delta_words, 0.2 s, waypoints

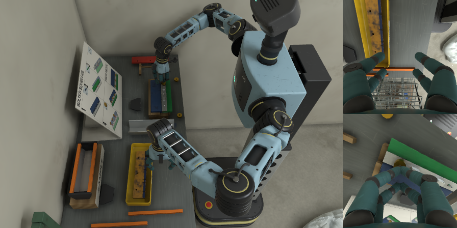R -50 1043 1017, -9 100 -4, 49 0 -87, 0, tips 18 -4 130, 19 6 131, -19 5 131, -19 -5 131. L -30 949 486, 0 100 0, 100 0 5, 54, tips 19 35 131, 19 -35 131, -19 -35 130, -19 34 131. Base. Camera 1125, 1 80 61, 100 -1 0

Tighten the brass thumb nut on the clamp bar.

R right 8 down 1 near 8 ccw 38t500516491i500475485m500476485r500523486 L left 1 down 1 tipaway 0t500500500i500501501m500500500r500500500 B500500500
